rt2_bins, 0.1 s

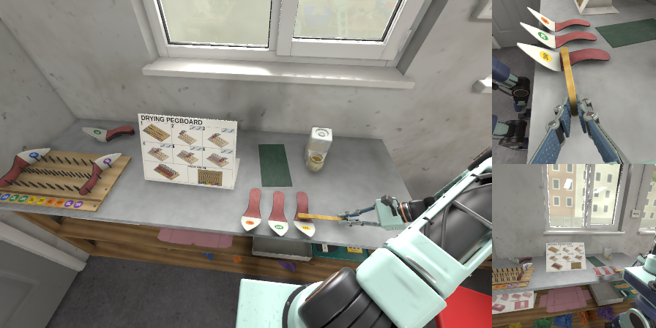R 385 -198 34, 13 73 -67, 98 0 19, 13. Base. Head 6 49. Camera -3 143 757, 66 7 -75, 10 -99 0

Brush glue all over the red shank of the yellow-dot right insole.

0 140 127 131 128 139 128 239 128 128 128 128 128
